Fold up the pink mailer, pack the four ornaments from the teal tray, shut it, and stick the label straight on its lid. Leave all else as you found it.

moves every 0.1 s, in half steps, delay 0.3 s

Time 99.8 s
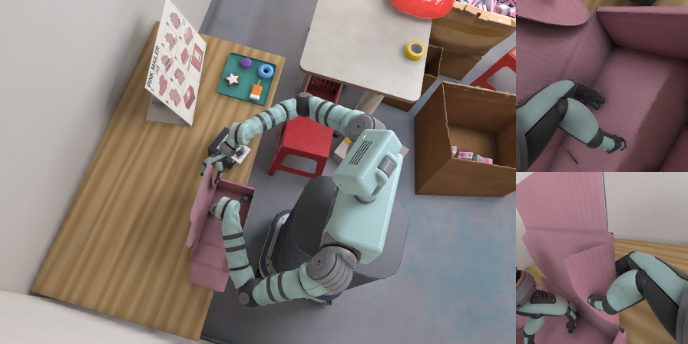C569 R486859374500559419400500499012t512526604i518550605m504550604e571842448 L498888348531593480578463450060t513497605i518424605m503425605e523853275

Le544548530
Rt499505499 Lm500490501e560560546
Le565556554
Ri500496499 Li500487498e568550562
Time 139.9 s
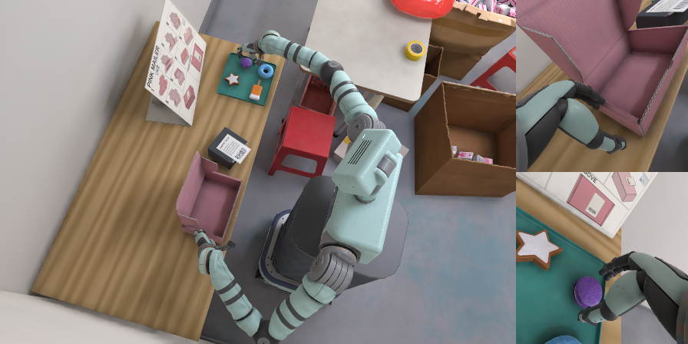C569 R518886525502600498417503556057t513505604i518574605m504575605e593824470 L486872323527595515572490431060t513497604i518425605m503425605e535847244

Rt500499500i500500499
R500498497t500505499i500498499m500499499
Rt500511499i500493499m500496499
Rt501516498i499490499m500494499
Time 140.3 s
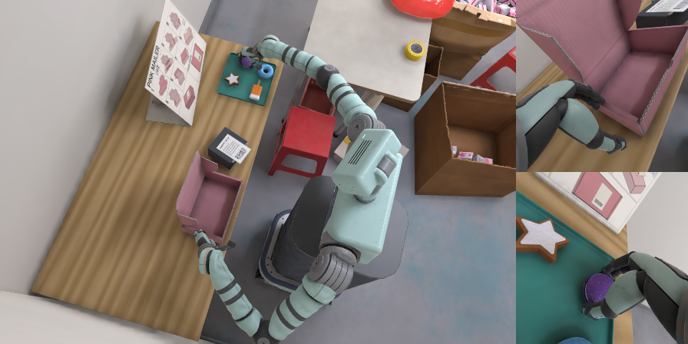C569 R518890525502600498417503556042t513512605i518566605m504566606e591826469 L486872323527595515572490431060t513497604i518424605m503425605e535847244

Rt501514498i499490499m500494499
Rt500506499i500495500
Rt499497501i500501501m500500501
Rt499494501i500504501
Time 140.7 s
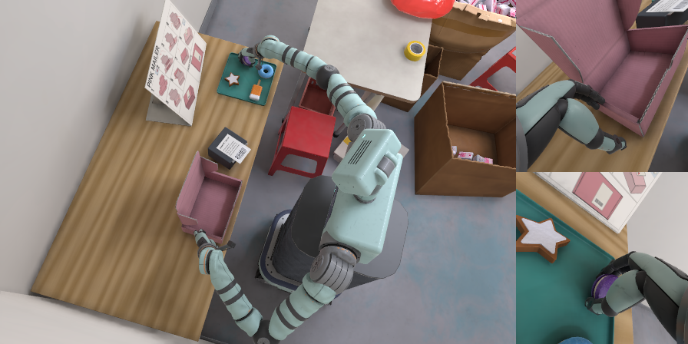C569 R518890525502600498417503556023t514524603i517558604m504561604e591826469 L486872323527595515572490431060t513497604i518424605m503425605e535847244

hold
Rt500493501i500504500m500502500 Li499497500
hold
Li499497501
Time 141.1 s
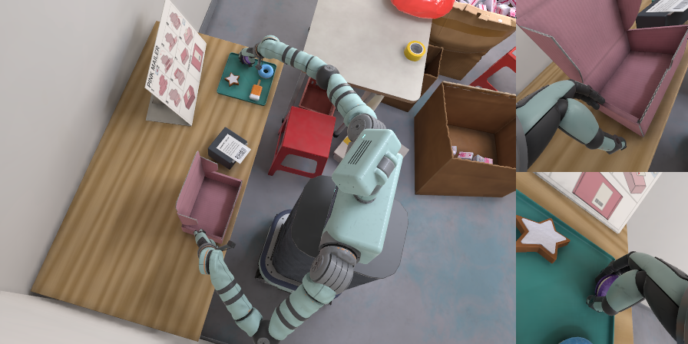C569 R518890525502600498417503556026t513522604i517559605m504561605e591826469 L486872323527595515572490431060t513497604i518424605m503425605e535847244

hold
hold
Rt500498500i500502500m500502500
Rt500492500i500507500m500507500
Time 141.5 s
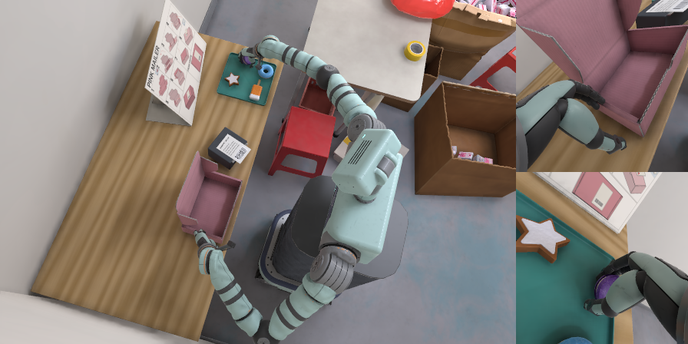C569 R518890525502600498417503556033t513517605i517562605m504562605e591826469 L486872323527595515572490431060t513497604i518425606m503425605e535847244

Rt500487500i500513500m500512500
Rt500484500i500516500m500514500 Li499496499
Rm500515500
Rm500512500
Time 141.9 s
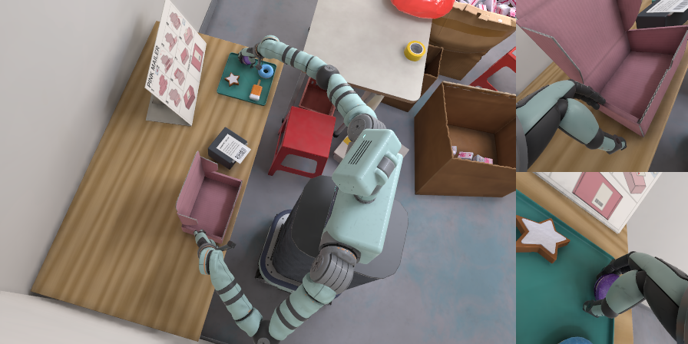C569 R518890525502600498417503556045t513511605i517568605m504568605e591826469 L486872322527595515572491431060t513497604i518425606m503425605e535847244

Rm500509499
hold
Rm500501500
R499496498m500496501
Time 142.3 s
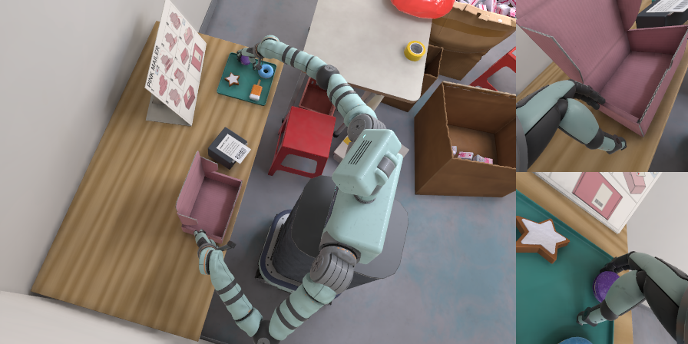C569 R518890525502600498417502556070t513499605i517580605m504583605e591826469 L486872322527595515572490431060t513497604i518424606m503425605e535847244

R497496500m500495501
R497496500
R498496501m500497500
R498494504
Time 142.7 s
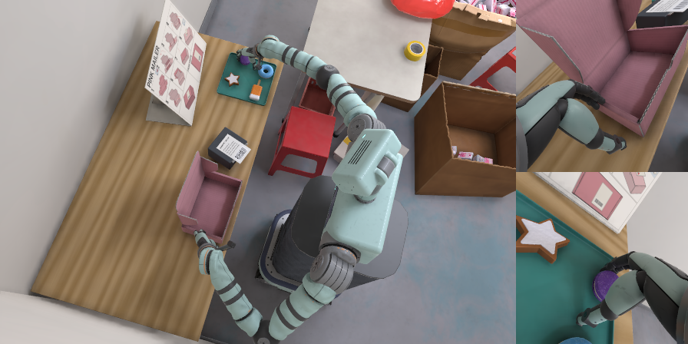C569 R517890525502600498417502556070t513499605i517580605m504582605e590826469 L486872322527595515572490431060t513497604i518424605m503425605e535847244

R498492504
R500492503 Li499496499
R498492501
R498494501
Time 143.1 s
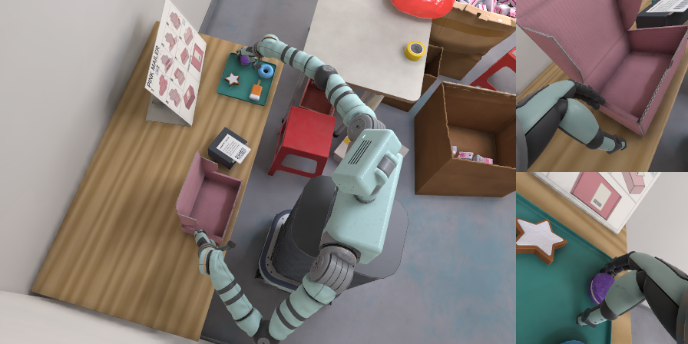C569 R517890526502600498417503556069t513499605i517580605m504580605e589826468 L486872322527595515572490431060t513497604i518425605m503425605e535847244

L502508499
hold
hold
Li498497500
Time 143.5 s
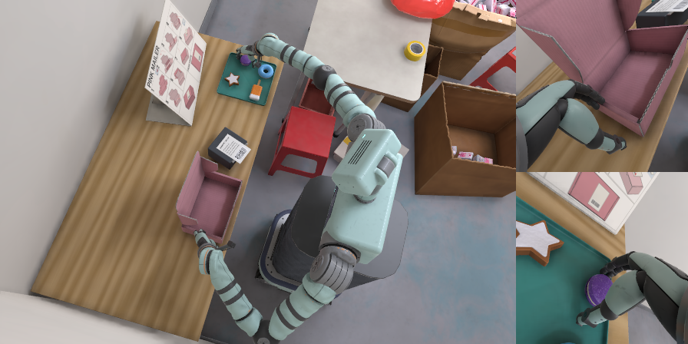C569 R517889527502600498417503556069t513499605i517580605m504580605e588825468 L486872323527595515572490431060t513497604i518424605m503425605e535847244

hold
R502498499
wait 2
R500496497
hold
Rt500502500i500497500m500498500 Li499497501
R498498501503500500500t500507500i500491500m500492500
R495498503504500502500t500511500i500487500m500488500
R495498503t500511500i500487500m500488500
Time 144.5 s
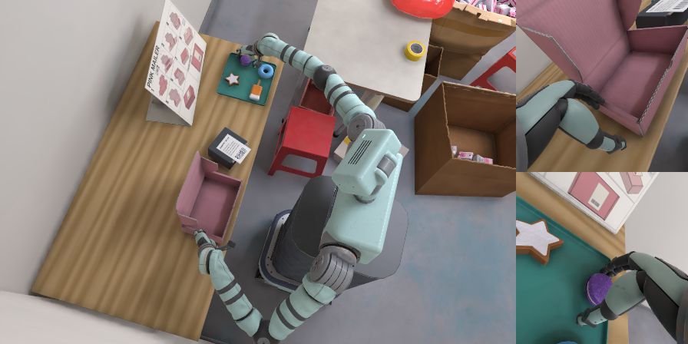C569 R517889527502600498417503556068t513499605i517579605m504579605e588825468 L486872323527595515572490431060t513497604i517424605m503425605e535847244

R495498503501500502500t500511500i500494500m500489500
Rt500508500i500495500m500495500
Rt500501500i500499500m500499500 Li500496499
Rt500506499i500495499m500498499
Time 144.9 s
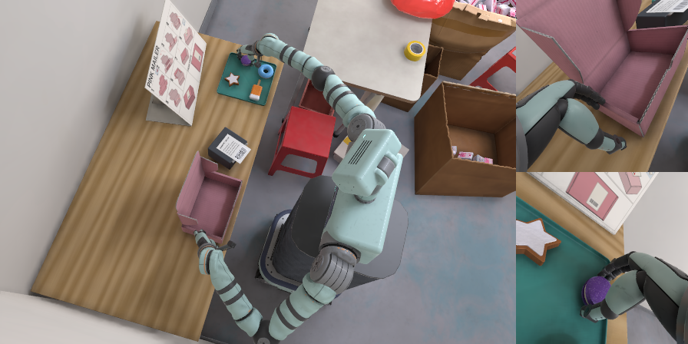C569 R516889528500600500417500556045t513509605i517567605m504567605e586826467 L486872323527595515572491431060t513497604i517425606m503425605e535847244

Rt500512499i500492499m500496499
Rt501515498i500491499m500495499
Rt501516498i500490499m500494499 Li499496500
Rt501516498i500489499m500493499
hold
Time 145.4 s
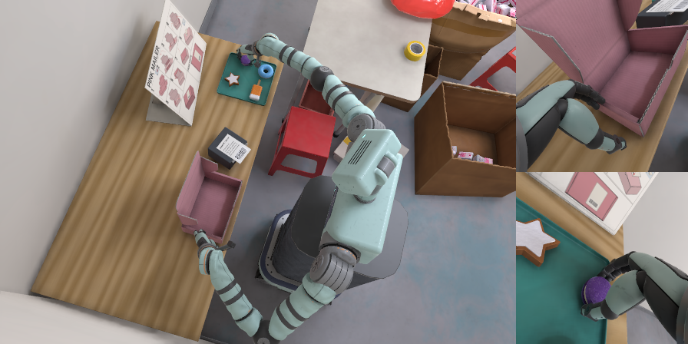C569 R516889528500600500417500556043t513510605i518565605m503566605e586826467 L486872323527595515572490431060t513497604i518425605m503425605e535847244

Rt500513498i500493499m500492498
Rt500510499i499496500
R502494499i499496499
R500476500m501493499
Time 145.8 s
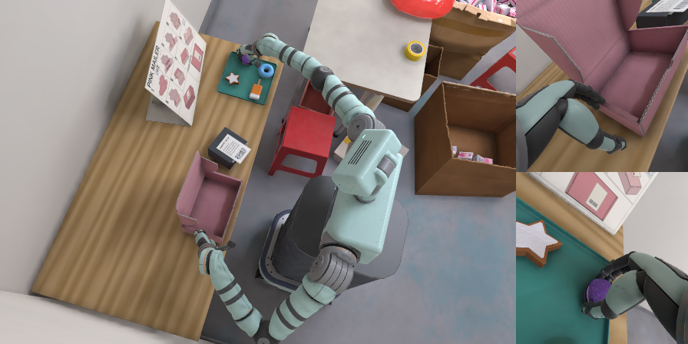C569 R516889528500600500417500556040t513512604i518562605m503566606e586826467 L486872322527595515572490431060t513497604i518424605m503425605e535847244

R500454500
R500430493501498502500
R501416480500494500500
R498436445500484500500t500513498i500495499e555462525
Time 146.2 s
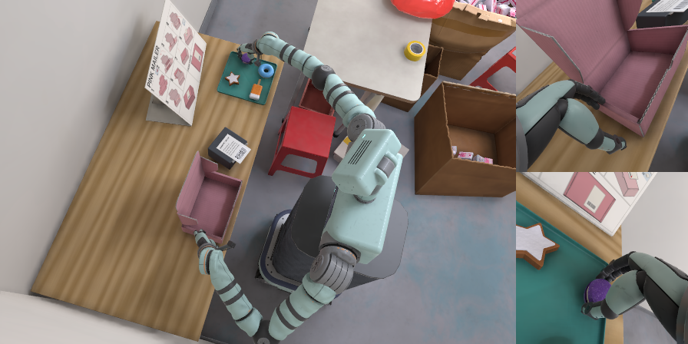C569 R516885528500600500417500556040t513511605i517562605m503566606e588824469 L486872323527595515572490431060t513497604i518425605m503425605e535847244

R491468408500474500500t500514498i500494499m501492498
R491486391500470500500t500516498i500493499
R491488391497468500500
R492488393497468500500m500491498
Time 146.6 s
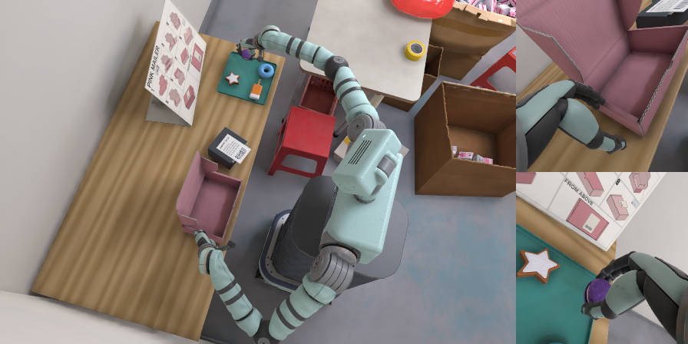C569 R515872517500600501411499546040t513512605i518562605m503566606e600816474 L486872322527595515572490431060t513497604i518424605m503425605e535847244

R491490394497468500500
R490490392497466500500
R491488391498466501500 Li499496499
R492488393500468500500
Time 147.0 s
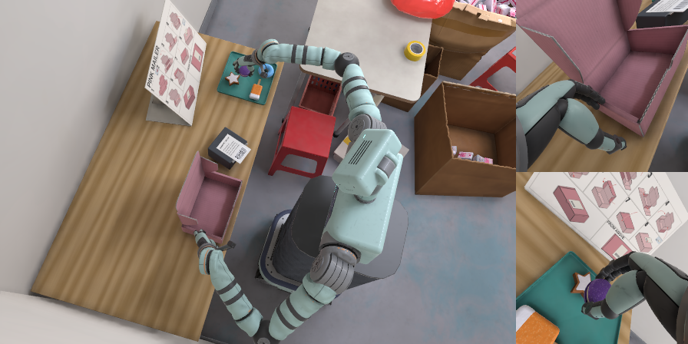C569 R513870494500600501403500524039t513512605i518561605m503566606e607814475 L486872322527595515572490431060t513497604i518424605m503425605e535847244

R491488394499468498500
R489488395497468500500
R491488394498468501500
R491488394498468501500
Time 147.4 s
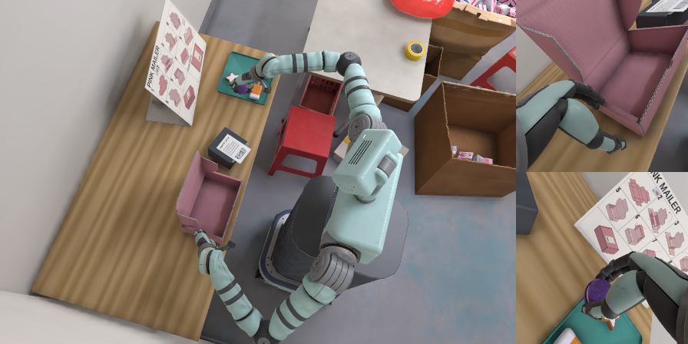C569 R512868471500600501400500500039t513512605i518561605m503566606e607814475 L486872323527595515572490431061t513497604i518424605m503425605e535847244

R490488392497468500500 Li498496500
R491490391499468498500
R491496394500470500500
R492500395498470501500
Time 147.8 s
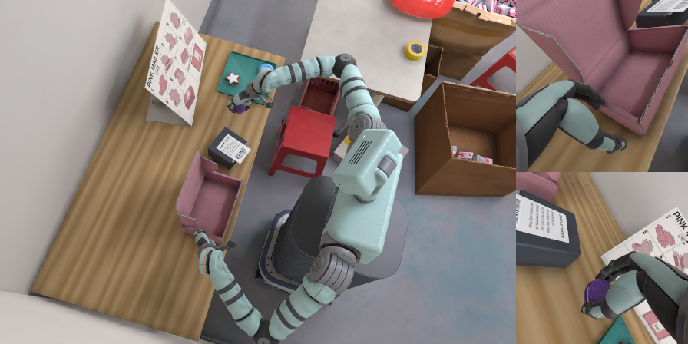C569 R509866448500600501403500476039t513512605i518561605m503566606e602816474 L486872323527595515572490431061t513497604i518424605m503425605e535847244

R492500395497470500500t500513498i499494499m501492498 Li499497500
R490500397499470498500t499511498i499495499
R489500395500470500500i499496499m501493498 Li499497501
R493500394500470500500
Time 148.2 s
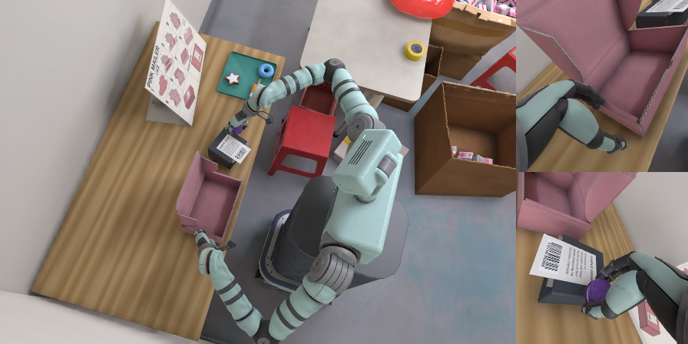C569 R508866424500600500411500454040t513512605i518561605m503566606e592821471 L486872323527595515572490431061t513497604i518424605m503425605e535847244

R499498395500470500500t500511499
R508498394498470501500
R514498392498470501500
R499498395499478498500t501512499
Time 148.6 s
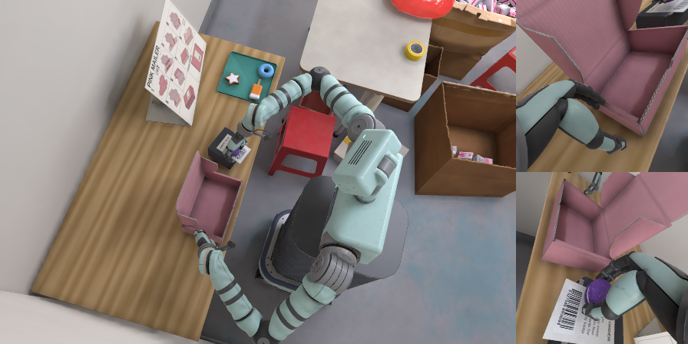C569 R506866401500600501424500435040t512511604i517561605m504566605e579825464 L486872322527595515572491431060t513497604i518425606m503425605e535847244

R475500400499490498500
R462502402498496501500 Li499496499
R459502404t501514498i500495499
R458498403t501516498i500494499m501492498 Li498496499
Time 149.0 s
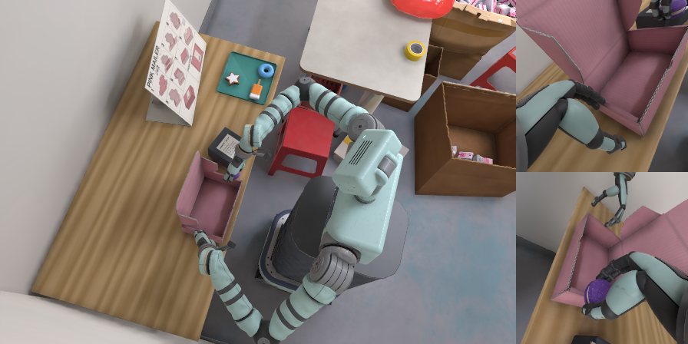C569 R505867378500600500435500424040t512511604i517561605m504566605e565829452 L486872322527595515572491431060t513497604i518424606m503425605e535847244

R459498401i499493499
R463516406i499493499
R466542418
R481570457
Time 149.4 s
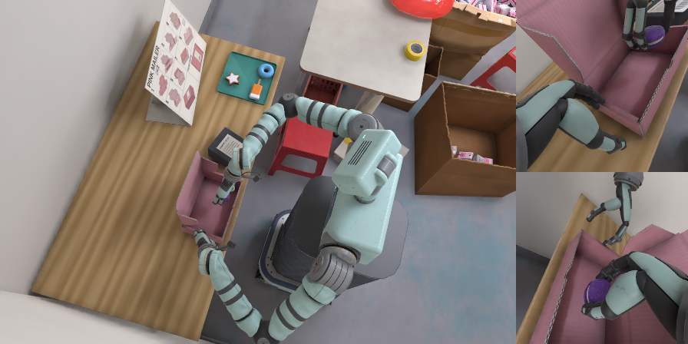C569 R496867356500600500436500423040t513511604i518561605m504566605e552829434 L486872322527595515572491431060t513497604i518424605m503425605e535847244

R498586501 Li498497499
R504568517
R503538510t501514498i500495499
R501526502t501512498i500496499m500493498 Li498497500
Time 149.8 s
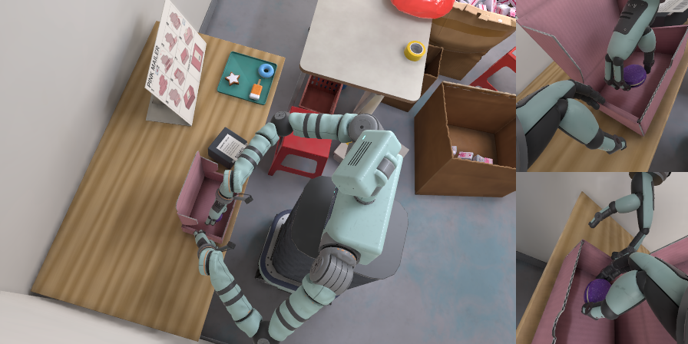C569 R492881346500600500436500423040t513511605i517561605m504566605e550836423 L486872322527595516572491431061t513497604i518424605m503425605e535847244

R500524500t500511499m500493499
R501516502
hold
hold
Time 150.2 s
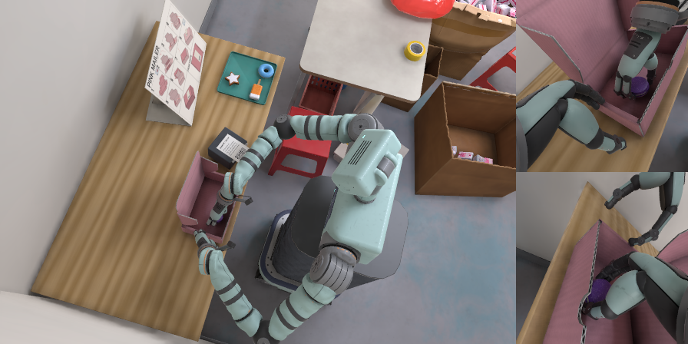C569 R492889347499600500436500423040t513511604i518561605m504566605e552840422 L486872322527595515572491431061t513497604i518424605m503425605e535847244

hold
hold
hold
R500498503
hold
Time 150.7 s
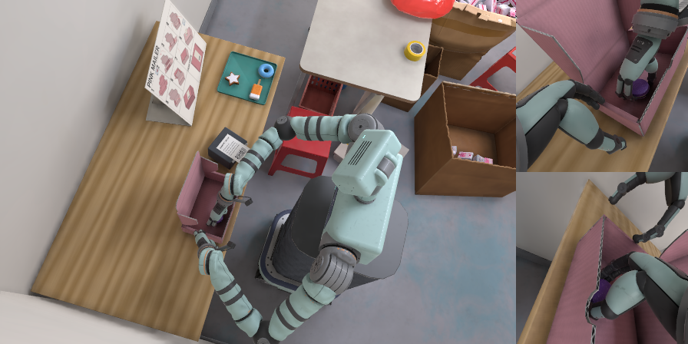C569 R492890347499600500436500423040t513511605i518561605m504566606e553841422 L486872322527595515572491431061t513497604i518424605m503425605e535847244

hold
Rt500509499i499497500m500495499 Li498498500
R501496502t500504500i500499500m500498500 Li498498500
R501490502t500499500i500501500m500501500 Li498498501
R501476502i500501500m500501500
R502444499t500498500i500502500m500502500
R503416500t500498500i500502500m500502500
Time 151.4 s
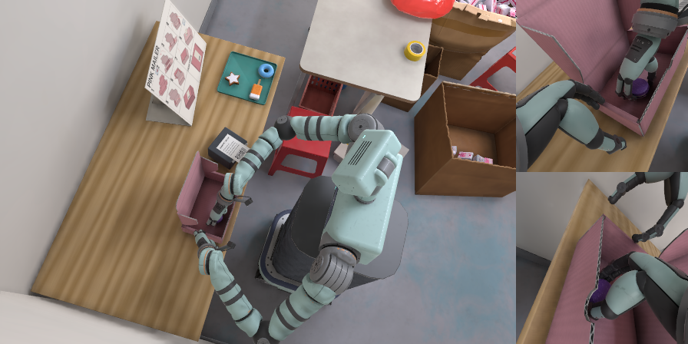C569 R492889347499600500436500423042t513510605i518562605m503566606e553840422 L486872322527595515572491431060t513497604i518424605m503425605e535847244

R512408521t500495500i500506500m500505500
R523418550t500491499i500513500m500510499
R536452578t500486499i500518500m500514499 Li499498499
R543482595t500486499i500516500m500515499
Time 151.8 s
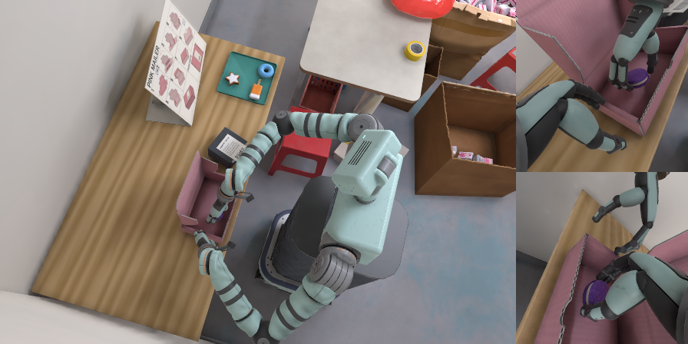C569 R494873348499600500436499423047t513508605i518565605m503569606e550833427 L486872322527595516572491431060t513497604i518424606m503425605e535847244

R545496601
R545496598t500496500i500505500m500506500
R547496597t500499500i500503500e568494575
R544496599502504499500e573490568
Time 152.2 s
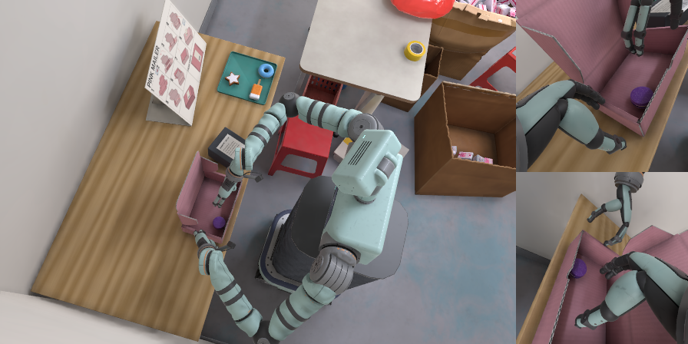C569 R502867367498600500436499423079t513493604i518584605m503585605e559830445 L486872322527595515572491431060t513497604i518424605m503425605e535847244

R533498602504514499500e570482561
R521498603507524500500e566476551
R517498603510528500500e565476547
R518498605510530500500
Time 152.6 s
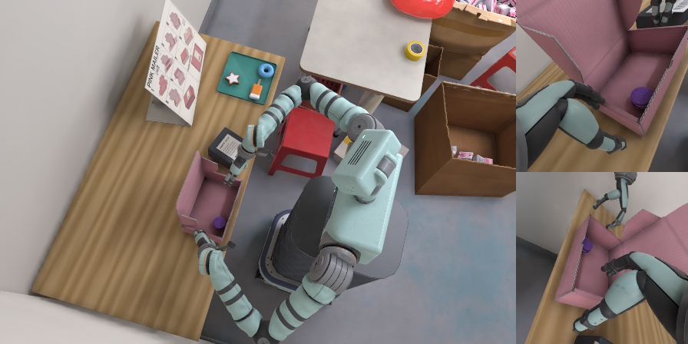C569 R511866389498600501432500427081t513492604i518587605m503587605e575827461 L486872322527595515572491431061t513497604i518424605m503425605e535847244

R520498604508530501500
R517496600510528503500
R517496600510528503500
R519496602508530501500
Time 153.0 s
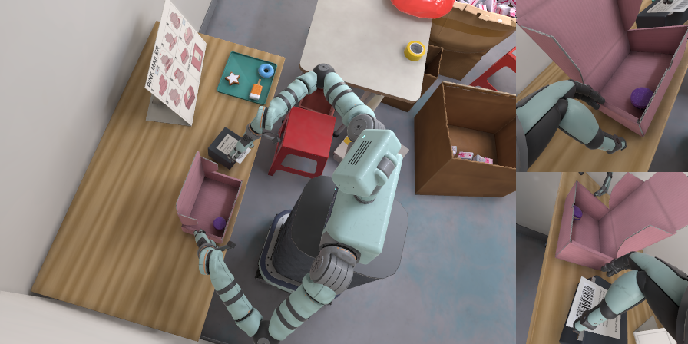C569 R515866412498600508417503444081t513492604i518587605m503587605e590821470 L486872322527595515572491431061t513497604i518424605m503425605e535847244

R519498602508530501500
R517502600510530503500
R519512599511530502500
R517520600511532502500
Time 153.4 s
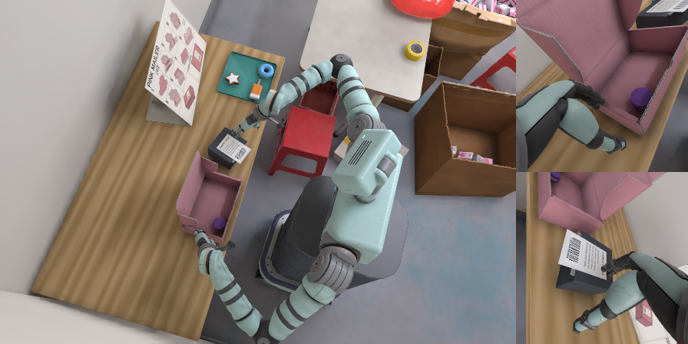C569 R519866435498599514407504463081t513492604i518587605m503587605e603814475 L486872322527595515572490431061t513497604i518424605m503425605e535847244

R516522599510532503500
R518520598510532503500
R518518598511530502500
R516518599511530502500
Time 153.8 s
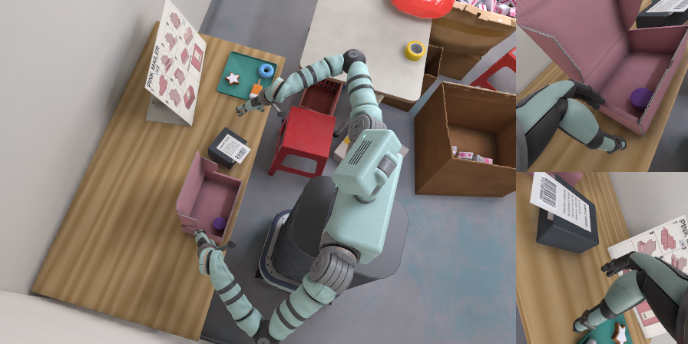C569 R523870458501598521401504487081t513492604i518587605m503587605e613810476 L486872323527595515572490431060t513497604i518424605m503425605e535847244

R516518599510530503500 Li499499501
R516518594510528503500
R512514572508524501500
R508508546506518501500
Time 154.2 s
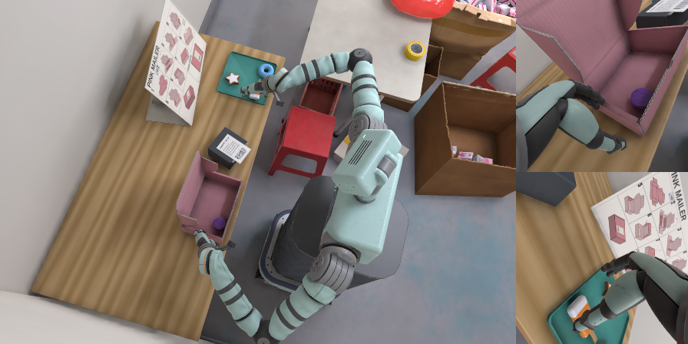C569 R527874480505596527401502510081t513492604i518587605m503587605e617809476 L486872323527595515572490431060t513497604i518424605m503425605e535847244

R503502522504510502500
hold
hold
Li499498499
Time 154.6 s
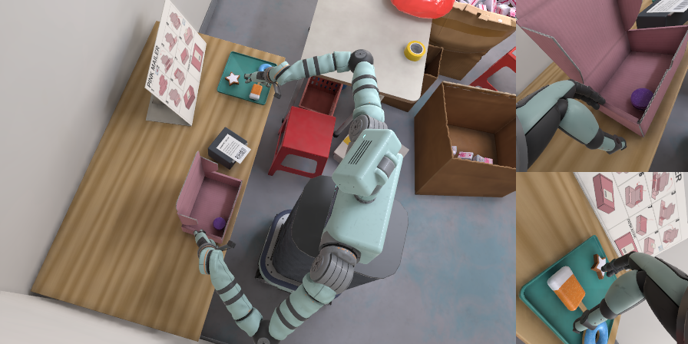C569 R529877492507595530403500524081t513492604i518587605m503587605e618810476 L486872323527595515572491431060t513497604i518425606m503425605e535847244

hold
hold
R499498496
hold
R499496496
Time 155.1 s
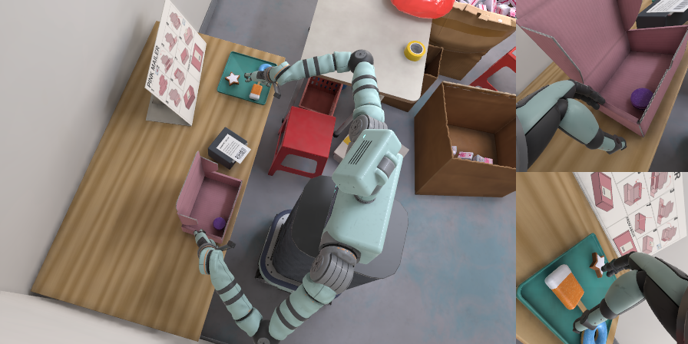C569 R529877492507595531403500524081t513492604i518587605m503587605e618810476 L486872323527595515572491431060t513497604i518425605m503425605e535847244

hold
hold
hold
R500514500500502500500t500508501i500495500m500494500
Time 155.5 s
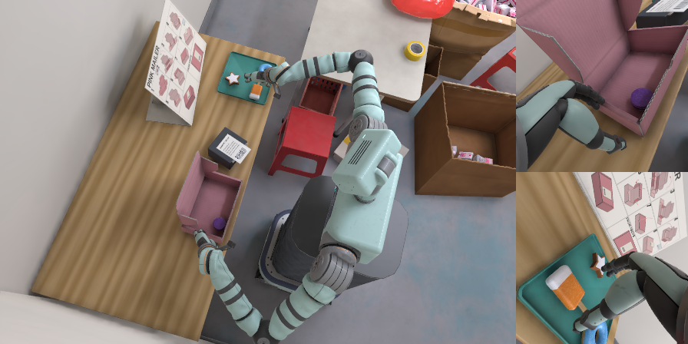C569 R529876492507595531403500524081t513492604i518587605m503587605e618810476 L486872323527595515572490431060t513497604i518424605m503425605e535847244

R501532502500506500500t500514501i500490500m500489500
R500540500t500514500i500489500m500488500
R500540500500504500500t500511500i500489500m500488500
R502536499t500510500i500488500m500488500
